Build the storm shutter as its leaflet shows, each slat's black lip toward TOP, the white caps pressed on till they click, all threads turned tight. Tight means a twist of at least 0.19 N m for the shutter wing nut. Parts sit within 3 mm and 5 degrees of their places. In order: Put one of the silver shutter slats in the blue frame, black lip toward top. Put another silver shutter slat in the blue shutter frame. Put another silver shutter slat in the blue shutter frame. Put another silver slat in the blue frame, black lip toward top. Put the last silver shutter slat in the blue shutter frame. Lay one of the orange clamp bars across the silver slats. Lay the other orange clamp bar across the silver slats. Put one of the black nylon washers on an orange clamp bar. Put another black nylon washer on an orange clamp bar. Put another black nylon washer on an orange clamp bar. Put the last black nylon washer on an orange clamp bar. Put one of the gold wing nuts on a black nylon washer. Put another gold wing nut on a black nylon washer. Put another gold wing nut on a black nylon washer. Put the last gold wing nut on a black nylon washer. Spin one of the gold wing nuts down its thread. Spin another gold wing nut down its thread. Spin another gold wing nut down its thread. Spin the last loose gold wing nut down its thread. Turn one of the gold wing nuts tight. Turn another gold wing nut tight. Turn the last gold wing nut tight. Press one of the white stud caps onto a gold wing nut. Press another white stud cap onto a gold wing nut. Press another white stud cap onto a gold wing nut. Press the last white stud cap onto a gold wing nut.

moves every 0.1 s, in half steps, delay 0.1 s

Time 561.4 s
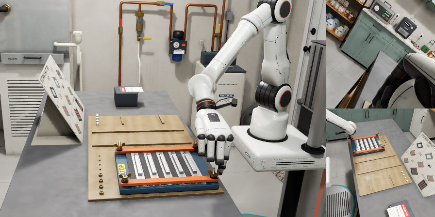C520 R553646514504597476517476404000t530563614i525565675m509562606r486557594l469555585e605526608

Ri497514504
R499498504i497514504
R498498512i497514504
R498492514i498507502
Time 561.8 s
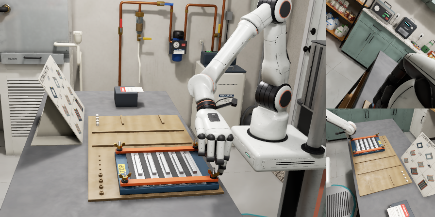C520 R553646515504597476517476404000t530563614i524571677m509562606r486557594l469555585e605525608

R497484508i499502501
R494474513i500498500
R488466531i501495499
R480470558
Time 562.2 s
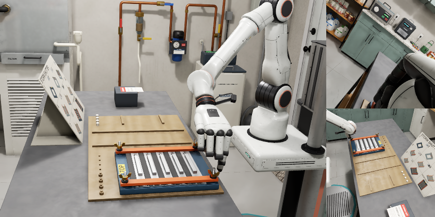C520 R552642518504597476517476405000t530563614i524572678m509562606r486557594l469555585e607525610

R471484581i501495499
R464492596
R464496602i500499500
R463498604
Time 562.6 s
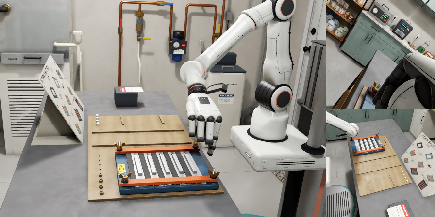C520 R544638538504597474517474405000t530563614i525567677m509562606r486557594l469555585e611524615

R463498604
R464498602
R466500596
R473500575
